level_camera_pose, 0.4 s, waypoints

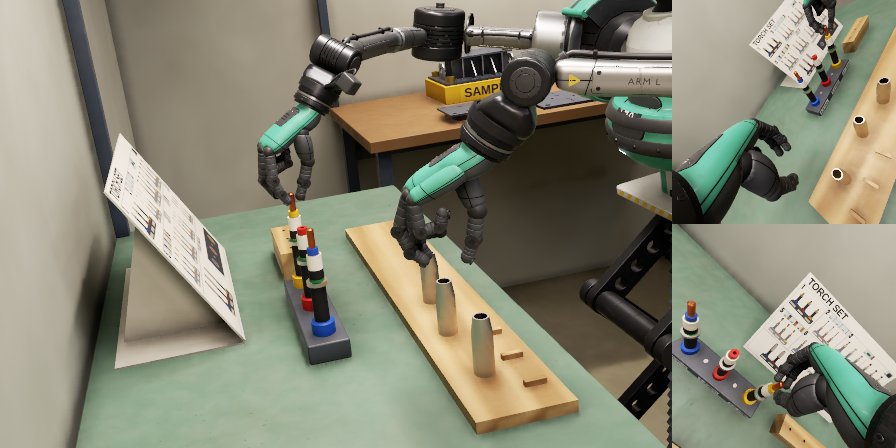R -113 351 1197, 0 100 1, -94 1 -33, 7, tips 14 34 124, 24 58 125, 5 55 124, -10 41 57, -22 40 52. L 83 340 852, 0 100 -1, 95 -1 -31, 34, tips 15 -22 124, 24 -71 125, 6 -71 125, -10 -40 66, -21 -39 59. Base. Camera 519, -4 32 95, 99 12 0
R472588549500600501406501467007t500500500i500500500m500500500r500500500l500500500 L521585463500600499595499469034t500500500i500500500m500500500r500500500l500500500 B500500500

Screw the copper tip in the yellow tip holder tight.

R472588549500600500459500409009t501501500i500501500m500502500r500500506l501499505 Lr500499500l500500499 B500500499
